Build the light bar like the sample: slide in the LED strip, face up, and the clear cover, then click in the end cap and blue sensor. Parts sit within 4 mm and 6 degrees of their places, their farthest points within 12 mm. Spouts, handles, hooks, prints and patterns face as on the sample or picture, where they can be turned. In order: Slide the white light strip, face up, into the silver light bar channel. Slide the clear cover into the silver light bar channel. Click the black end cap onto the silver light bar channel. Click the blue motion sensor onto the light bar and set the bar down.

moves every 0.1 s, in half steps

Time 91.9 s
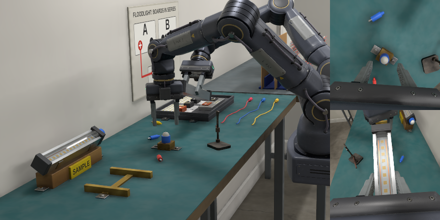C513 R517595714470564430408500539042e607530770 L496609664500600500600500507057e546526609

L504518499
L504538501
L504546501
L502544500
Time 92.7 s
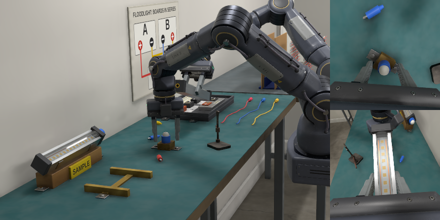C513 R517595714470564430408500539042e607530770 L496622665500600500600500507057e542531609

hold
hold
L502500500500500502466
hold
L502500500
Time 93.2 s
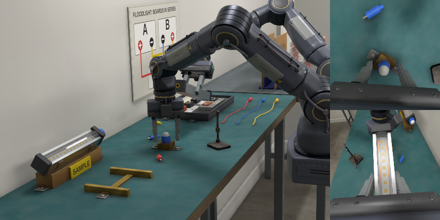C513 R517595714470564430408500539042e607530770 L496622665500600500600500507055e542531609

hold
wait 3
L504498499500500500495
hold
hold
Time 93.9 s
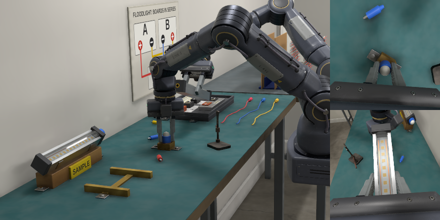C513 R517595714470564430408500539042e607530770 L496622665499600501600501507026e542531609

L504484499
L504464499
L504440501508502499500
L503424506520508501500
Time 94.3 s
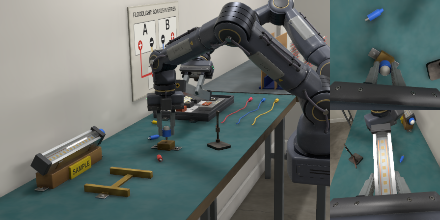C513 R517595714470564430408500539042e608530770 L496615665500600503600500507026e545528608

L502426512543516501500
L505434517561522498500
L505436517568526497500e517526416
L507436519570526495500
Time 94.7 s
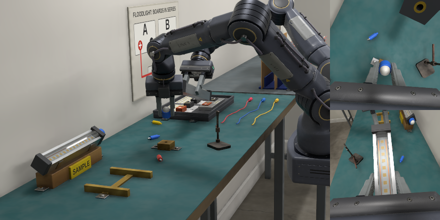C513 R517595714470564430408500539042e607530770 L497600668504591540600500491026e551528593

L509434519571526488500
L509432517571526486500
L510430514570526482500
L512432514567526479500
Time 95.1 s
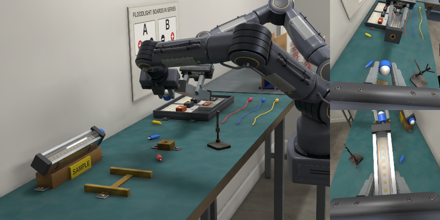C513 R517595714470564430408500539042e607530770 L498585672522559578596500472026e548542580

L515448520554522481500
L518466525538516486500
L519484527523510492500
L514498524
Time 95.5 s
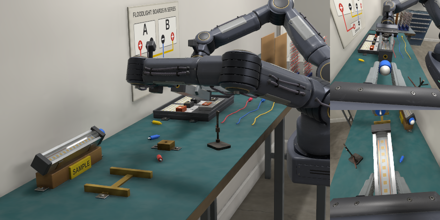C513 R517595714470564430408500539042e607530770 L501578676537530588592501461026e542555578

L511502518
L508502511
L505502505
hold
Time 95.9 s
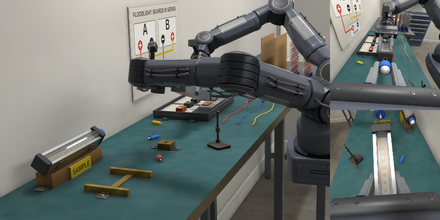C513 R517595714470564430408500539042e607530770 L502578679537529588592501461026e541556578

hold
hold
L508502511498500500500
L513506520
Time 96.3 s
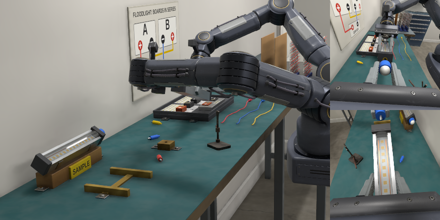C513 R517595714470564430408500539042e607530770 L502579680537530588592501460026e541556579

L514508526498498500500
L512508524
L511506520
L509504515
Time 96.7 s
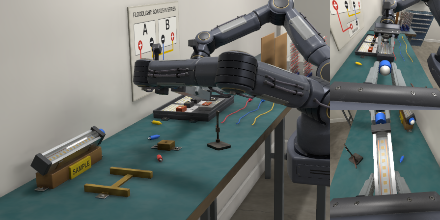C513 R517595714470564430408500539042e607530770 L505581685537531588592501461026e540555580

L508502511
L508502511
L508502513
L509504515
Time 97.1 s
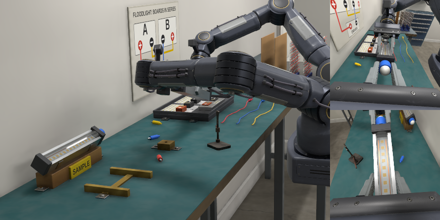C513 R517595714470564430408500539042e607530770 L506582688537531588592501461026e540556581

L510504514
L510504514
L511502518
L513504520
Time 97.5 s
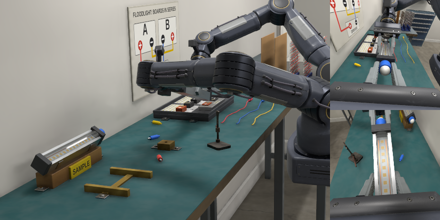C513 R518595715470565430408500540042e608530770 L506583690536531588592501462026e539556581

L513502518
hold
hold
L515502518
L516504524
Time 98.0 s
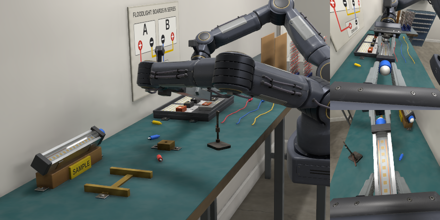C513 R518595716470565430408500540042e608530770 L507583691536531588593501462026e539556582

L519506527
L521504529
L518504525
hold
